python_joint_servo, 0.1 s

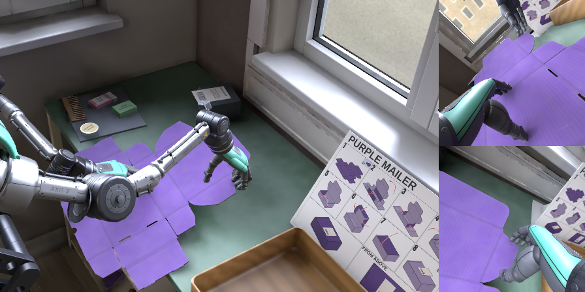R joints 55 8 -30 53 19 -77 37, 642 -135 123, -25 15 -96, 93 -25 -28, 68, tips 15 4 125, 21 86 126, 4 89 125, -12 90 122, -27 92 108. L joints 41 34 -88 104 -17 -66 90, 437 35 24, 29 -1 -96, -95 10 -29, 96, tips 16 9 124, 21 -106 124, 4 -106 125, -13 -107 122, -28 -104 102. Torso joints 291. Base. Camera -32 -1057 1141, 45 64 -62, 83 -55 5
right.servo_j([0.960, 0.132, -0.532, 0.921, 0.333, -1.352, 0.640])
right.gripper.move(0.068)
right.move_thumb(0.015, 0.004, 0.125)
right.move_index(0.021, 0.086, 0.126)
right.move_middle(0.004, 0.089, 0.125)
right.move_ring(-0.012, 0.090, 0.122)
right.move_little(-0.027, 0.092, 0.108)
left.servo_j([0.723, 0.594, -1.535, 1.814, -0.292, -1.157, 1.569])
left.gripper.move(0.096)
left.move_thumb(0.016, 0.009, 0.124)
left.move_index(0.021, -0.106, 0.124)
left.move_middle(0.004, -0.106, 0.125)
left.move_ring(-0.013, -0.107, 0.122)
left.move_little(-0.028, -0.104, 0.102)
torso.move(0.291)
base.move(0.000, 0.000, 0.000)

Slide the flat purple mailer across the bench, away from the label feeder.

right.servo_j([0.960, 0.132, -0.546, 0.949, 0.315, -1.405, 0.661])
right.gripper.move(0.067)
right.move_thumb(0.015, 0.005, 0.125)
right.move_index(0.022, 0.083, 0.126)
right.move_little(-0.027, 0.092, 0.109)
left.servo_j([0.766, 0.580, -1.494, 1.786, -0.059, -1.134, 1.454])
left.move_thumb(0.016, 0.007, 0.124)
